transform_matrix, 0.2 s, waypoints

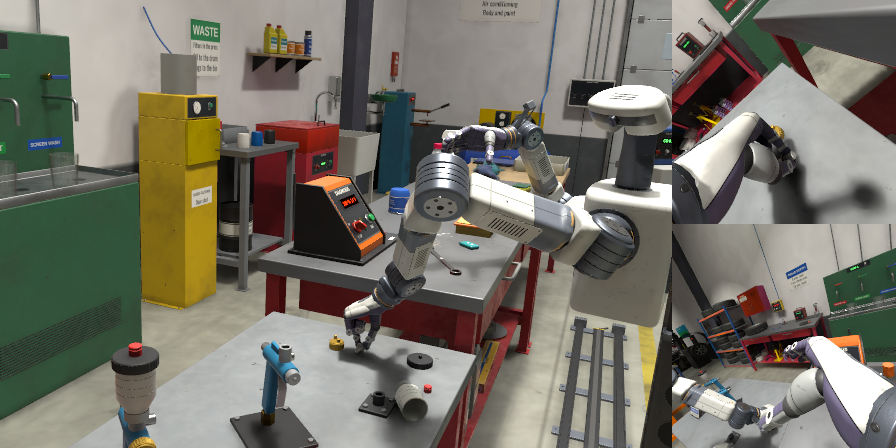R 452 -77 470, -1 90 -43, 94 16 31, 96, tips 15 -12 123, 21 106 124, 4 106 125, -13 107 122, -28 104 102. L 556 243 25, 1 -2 -100, -100 -2 -1, 1, tips 15 -34 125, 16 -56 126, 6 -44 66, -9 -40 58, -21 -40 53. Base. Camera -90 1501 654, 49 -84 -24, -86 -51 5
right matrix: -0.347 0.938 -0.010 0.452 0.399 0.157 0.903 -0.077 0.849 0.309 -0.429 0.470; gripper: 0.096; thumb: 0.015 -0.012 0.123; index: 0.021 0.106 0.124; middle: 0.004 0.106 0.125; ring: -0.013 0.107 0.122; little: -0.028 0.104 0.102
left matrix: 0.019 -1.000 0.005 0.556 -1.000 -0.019 -0.022 0.243 0.022 -0.005 -1.000 0.025; gripper: 0.001; thumb: 0.015 -0.034 0.125; index: 0.016 -0.056 0.126; middle: 0.006 -0.044 0.066; ring: -0.009 -0.040 0.058; little: -0.021 -0.040 0.053
base: 0.000 0.000 0.000

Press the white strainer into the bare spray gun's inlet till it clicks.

right matrix: -0.347 0.938 -0.010 0.451 0.399 0.157 0.903 -0.077 0.849 0.309 -0.429 0.470
left matrix: 0.094 -0.995 0.041 0.546 -0.994 -0.096 -0.049 0.259 0.053 -0.036 -0.998 0.049; gripper: 0.000; thumb: 0.017 -0.053 0.118; index: 0.020 -0.035 0.117; middle: 0.006 -0.044 0.064; ring: -0.010 -0.041 0.057; little: -0.021 -0.041 0.052
